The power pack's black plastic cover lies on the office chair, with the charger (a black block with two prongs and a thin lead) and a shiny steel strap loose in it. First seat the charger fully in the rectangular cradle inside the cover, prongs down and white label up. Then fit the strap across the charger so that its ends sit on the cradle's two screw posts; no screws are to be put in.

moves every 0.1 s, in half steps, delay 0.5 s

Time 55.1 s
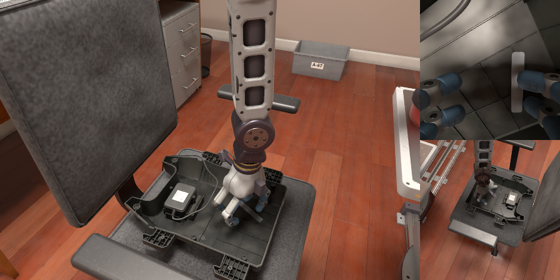C538 R519648370496600499579503561050t518467633i518533633m482545647r482467634e523491369

R515502504499488498500t500504500
R515502504499488498500t500506500
R515502504502488499500
R513504505502490499500t500506500
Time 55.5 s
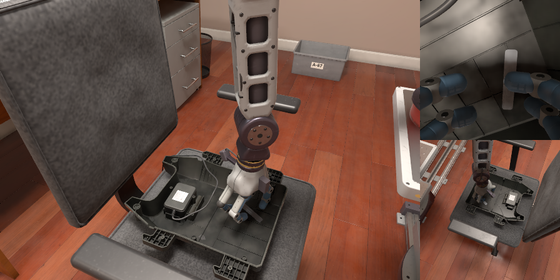C538 R522647371498600499575502567032t518472630i518520631m482545647r482480631e524490370

R511506504499492498500t500498499i500496498m500493500r500505498
R508508503499496498500t500504496i500486492m500475496r500514492
R504512500500498500500t500498500i500501500m500498497r500499500
R502514499t500501501i500504502m500501493r500496502
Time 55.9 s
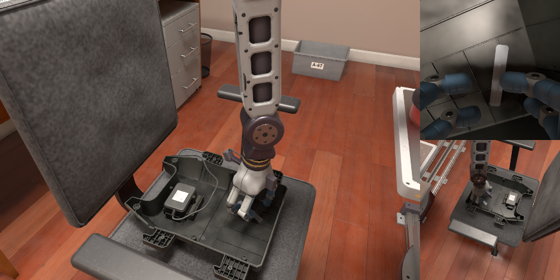C538 R526647372499600499568502573024t519477630i518517631m482545647r482483631e523490372

R500512500t500500502m500505490
R500508500t500502501m500496487
R500504500t500503501m500492491
Rm500490495
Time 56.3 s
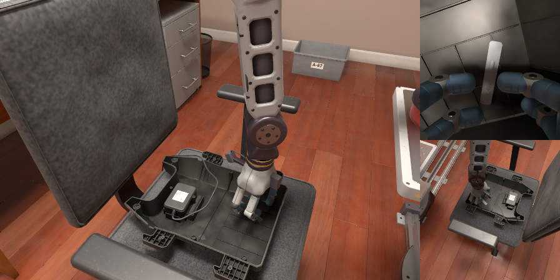C538 R528648372500600499564501577016t518480629i518512629m482537646r482488629e523492372

Rm500490499
Rm500489500
Rt500500499i500497499m500495499r500503499
Rt500508495i500486493m500488494r500513493
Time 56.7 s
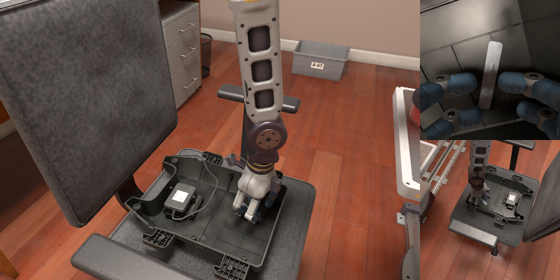C538 R528651372500600499564501577018t519482630i518515630m482534635r482485630e522494372

R498502501502508499500t500500499i500501500m500498500r500499500
R497504499502516499500i500502501m500500501r500498501
R497504499502518499500t500496503i500508504m500501503r500492504
R497504499500518500500
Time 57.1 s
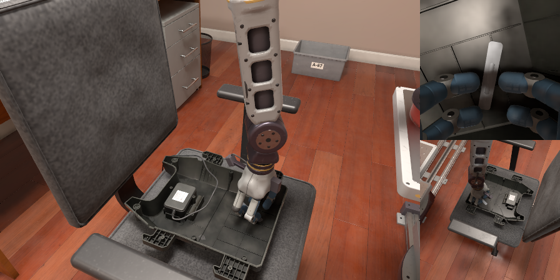C538 R528651372499600499564501577016t519484631i518516630m482523631r482485630e522494372

R497502499500512500500r500498501
Ri500501500
hold
hold
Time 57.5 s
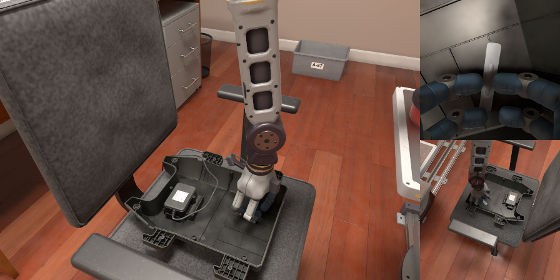C538 R528651372500600500568500573011t519486629i518512629m482517629r482488629e522495372

hold
hold
R499504503
R499508503
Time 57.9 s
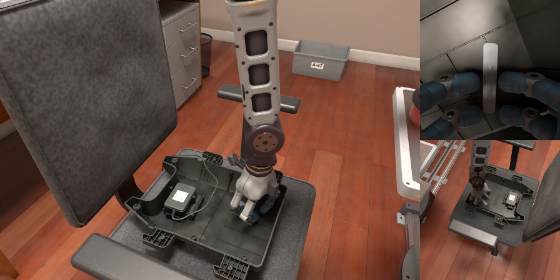C538 R528652372500600500574500567016t519484631i518516631m482516631r482484631e521495371

R500512500
R499512498
R500512500
hold
R500500500
hold
Rr500499501
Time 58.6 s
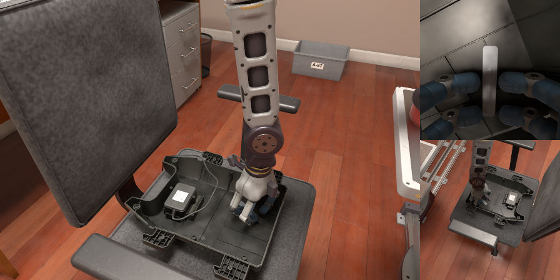C538 R528653372500600500574500567016t519484631i518516631m482516631r482484631e521496372

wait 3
Rt500501499m500499500r500500501
Rt500505499i500496500m500496500r500504500
Rt500505500i500495500m500495500r500505500
Rt500504500m500495500r500505500
Rt500503500i500495500m500495500r500505500
Rt500500499i500499499m500498499r500502499
R502502499t500502498i500495497m500495496r500505497
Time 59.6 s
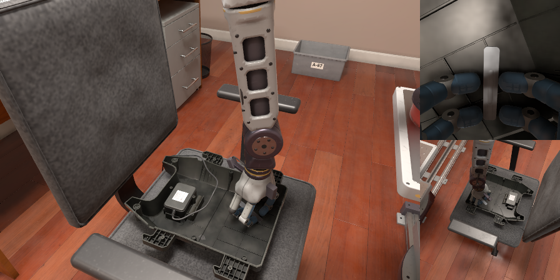C538 R527654372500600500574500567016t519484631i518516630m482516631r482485630e521498372

R502504499m500494495
Rm500494496
hold
R500504500
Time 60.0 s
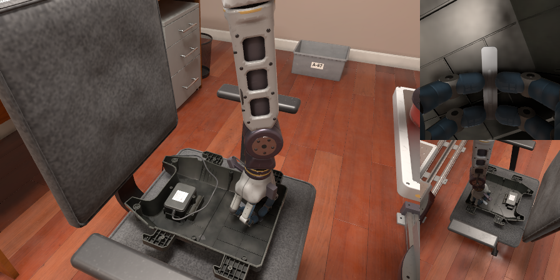C538 R527654372500600500574500567009t519488631i518513631m482513631r482488631e521497372

hold
hold
hold
hold
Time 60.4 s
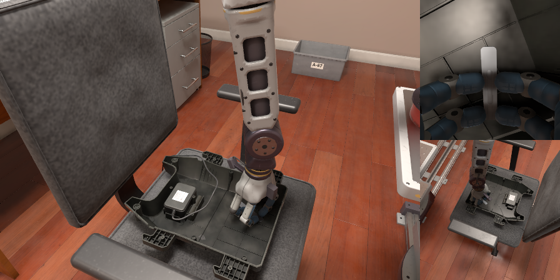C538 R528654372500600500574500567009t519488630i518512630m482512631r482488631e520498371

hold
R500492500
R500484500
R498474501
R494468501
R484452503500498500500
R473442503499492498500
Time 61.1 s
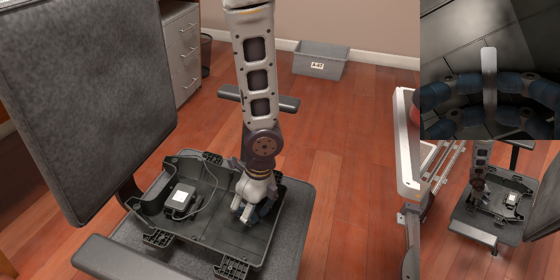C538 R528654372500600500574500567009t519488630i518512630m482512631r482488630e520498371

R453446503499480498500
R435460502500468500500
R421472504500464500500
R416480507500466500500
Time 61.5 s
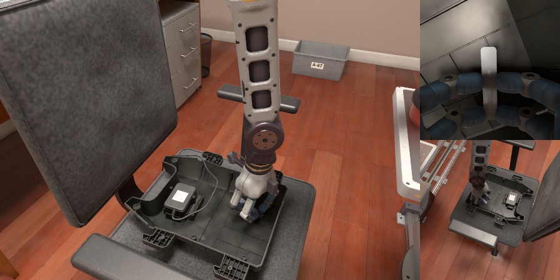C538 R527650372500600500574500567009t519488630i518512630m482512631r482488631e522493371

R413490512500474500500
R411496515498482501500
R410502520498490501500
R416508522
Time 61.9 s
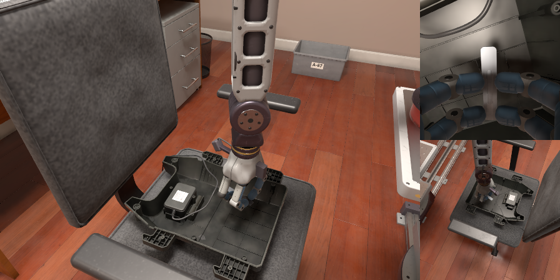C538 R518639373500600500564500577009t519488630i518512630m482512631r482488631e527483372

R436520517
R459526511
R481518506
Rm500495497r500506496
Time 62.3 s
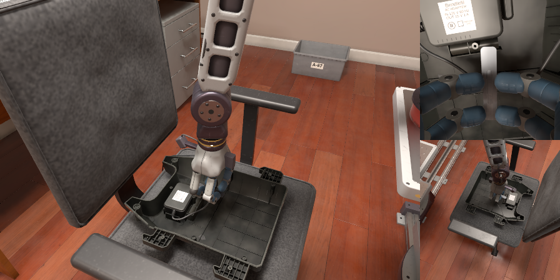C538 R503636375500600500549500587009t519488630i518512630m482512631r482488631e527483374

hold
hold
R501504502
R501508502
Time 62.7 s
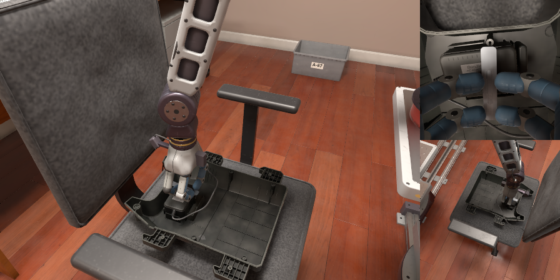C538 R486640380501600500547500588009t519488630i518512630m482512631r482488631e524491376

R502510504
R501510502503500501500
R501512502
R500512500500500500500
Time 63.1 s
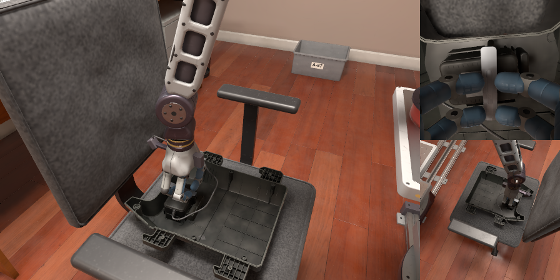C538 R486640380500600500547500588009t519488630i518512630m482512630r482488630e523491377

R498512501
R500500500500500500500
hold
hold
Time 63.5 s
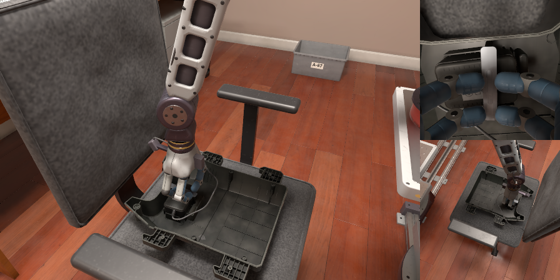C538 R486642381500600500547500588009t519488630i518512630m482512630r482488630e523493377

hold
hold
hold
Rt500502499i500496498m500495498r500505498
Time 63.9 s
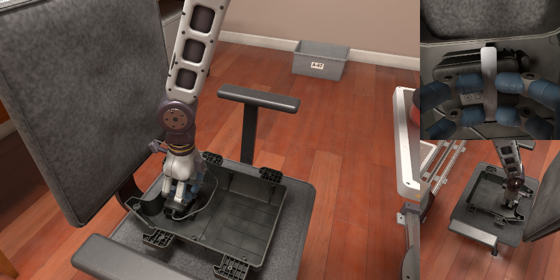C538 R486643381500600500547500588009t519488630i518512630m482513630r482488630e522494377

Rt500501499i500498499m500498499r500502499
Rt500499500i500501500m500501500r500499500
hold
Rt500499500
Rt500497500i500503500m500503500r500497500
Rt500494500i500506500m500506500r500494500
Rt500494500i500506500m500506500r500494500
hold
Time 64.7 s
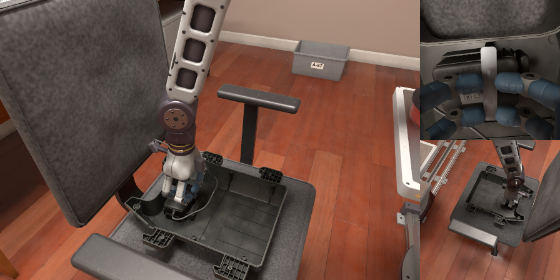C538 R486643381500600500547500588009t519488630i518512630m482513630r482488630e522494377

hold
hold
hold
R500498500
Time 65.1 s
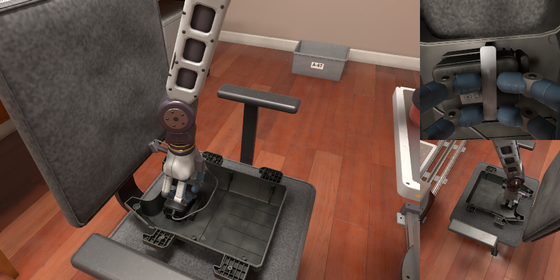C538 R486643381500600500547500588015t519484630i518515630m482515630r482485630e522494377

R500486500498500501500
R500470500494500501500t500499500i500501500m500501500r500499500
R503460501493500505500t500496500i500504500m500504500r500496500
R506460499496500511500t500492500i500508500m500508500r500492500
R511462495500498520500t500490500i500510500m500510500r500490500
R516462491505496526500t500489504i500512504m500511504r500488504
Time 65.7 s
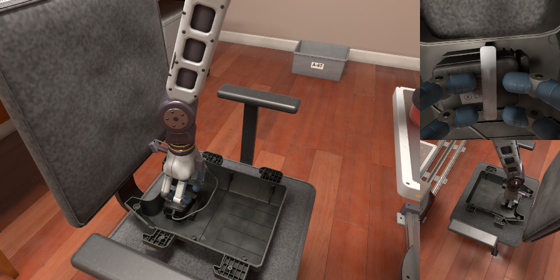C538 R486643381500600500547500588023t519480630i518519630m482520630r482481630e522494377

R523460488512496532500t500489508i500512508m500512508r500488508
R525458487519496533500
R527458486521496532500
R526460489522498530500
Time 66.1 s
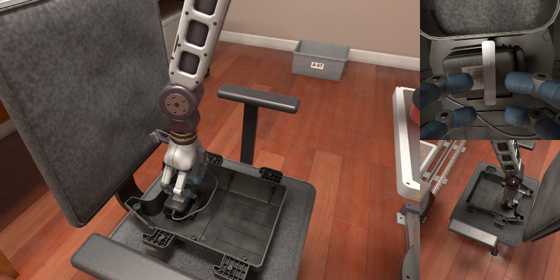C538 R486636380496600497547505588031t519476630i518523630m482523630r482477630e526487378

R521468488519500524500
R516476491518502516500
R509486496512502508500
hold
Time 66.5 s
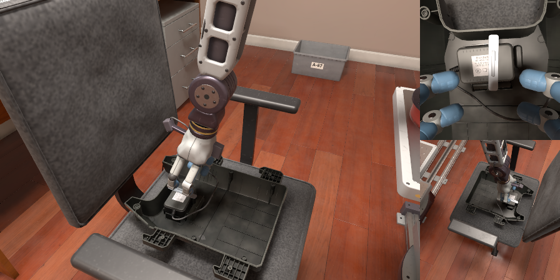C538 R490628378475597504543507590058t519463637i518537637m482537637r482463637e531476373

hold
hold
hold
hold
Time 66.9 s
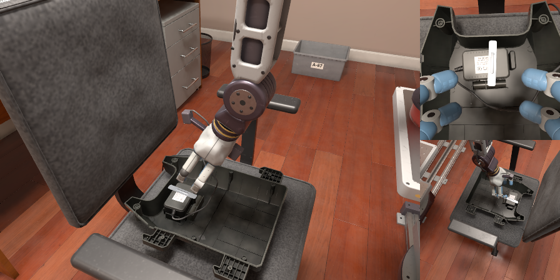C538 R494620376459589517542502591060t519462638i518538638m482538638r482462638e535471365

hold
hold
hold
hold
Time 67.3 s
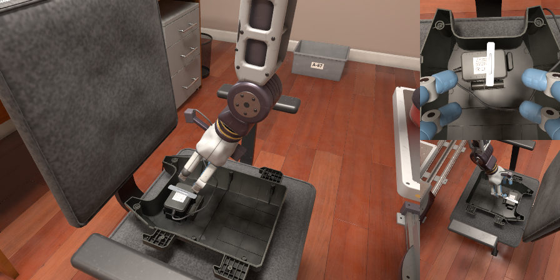C538 R494620376458589520542500591060t519462638i518538638m482538638r482462638e535471364

hold
hold
hold
hold
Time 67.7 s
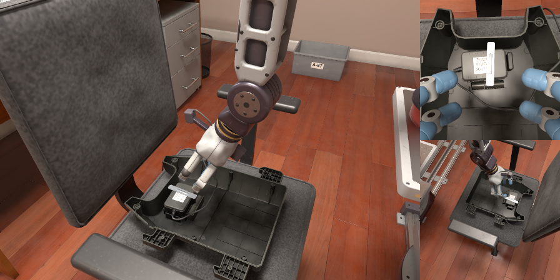C538 R494620376458589520542500591060t519462638i518538638m482538638r482462638e535471364

hold
hold
hold
hold
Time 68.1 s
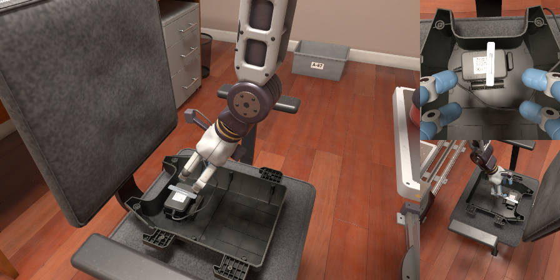C538 R494620376458589520542500591060t519462638i518538638m482538638r482462638e535471364

done
